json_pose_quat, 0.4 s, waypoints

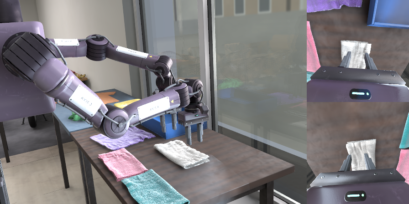R 625 -102 90, 0 0 -100, -100 0 0, 39. L 617 83 90, 0 0 -100, 100 -1 0, 42. Base. Camera 5 -1051 544, 42 87 -25, 89 -45 -8
{"right": {"position": [0.625, -0.102, 0.090], "rotation": [0.001, -0.706, 0.709, 0.001], "gripper": 0.039}, "left": {"position": [0.617, 0.083, 0.090], "rotation": [0.001, 0.710, 0.705, 0.000], "gripper": 0.042}, "base": [0.000, 0.000, 0.000]}

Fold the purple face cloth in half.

{"right": {"position": [0.592, -0.081, 0.100], "rotation": [0.000, -0.706, 0.708, 0.001]}, "left": {"position": [0.576, 0.107, 0.100], "gripper": 0.038}}
